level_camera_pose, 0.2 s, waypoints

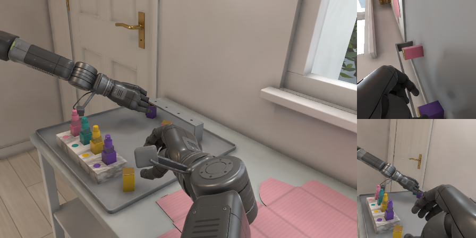R -40 314 461, -54 70 47, 10 -50 86, 36, tips 15 21 124, 21 72 125, 4 72 125, -12 73 122, -28 75 109. L -99 417 914, 49 57 66, -80 -1 60, 22, tips 15 -21 124, 15 -72 125, 6 -44 74, -10 -40 66, -21 -39 59. Base. Camera 472, 2 44 90, 100 -5 0
R490578365446570547510450586036t500500500i500500500m500500500r500500500l500500500 L475604478549557566420499560022t500500500i500500500m500500500r500500500l500500500 B500500500

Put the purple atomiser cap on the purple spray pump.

R490578365446570547510450586037 L478607481540557572413499549022m499500500
